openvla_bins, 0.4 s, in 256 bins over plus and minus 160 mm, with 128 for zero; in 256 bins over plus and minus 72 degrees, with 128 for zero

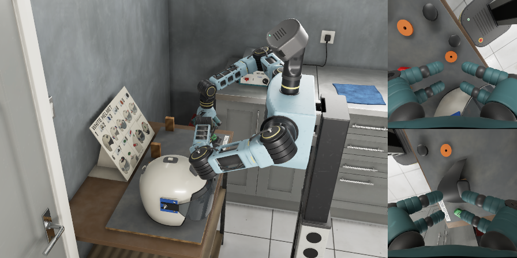R 56 10 1973, -1 86 51, -89 -24 38, 25, tips 19 -20 109, 19 20 109, -19 20 109, -19 -20 109. L 49 170 1834, 3 85 52, 62 39 -68, 24, tips 19 20 109, 19 -20 109, -19 -20 109, -19 20 109. Base. Camera 1189, 1 -85 -52

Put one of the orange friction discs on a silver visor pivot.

128 128 128 128 128 128 56 128 128 128 128 128 128 128 128 128 128 128 128 127 135 133 127 129 130 54 128 128 128 128 128 128 128 128 128 128 128 128 128 128 128
